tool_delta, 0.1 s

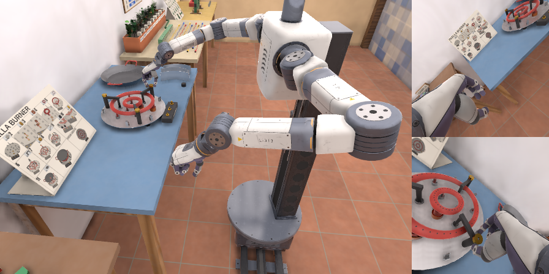R -320 706 1361, 0 100 0, -99 0 11, 15, tips 16 26 124, 16 67 125, 6 45 69, -10 42 61, -22 41 55. L -57 596 570, 0 100 1, 95 0 -31, 25, tips 15 -27 124, 24 -67 126, 7 -67 126, -10 -40 66, -21 -40 60. Base. Camera 819, 0 63 78, 100 1 0

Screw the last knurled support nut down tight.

R500500500500500500499t489501500i510499500m500500499r500500500l501500499 L500500500500500500499t500500500m500500500r500500500l500500499 B500500500
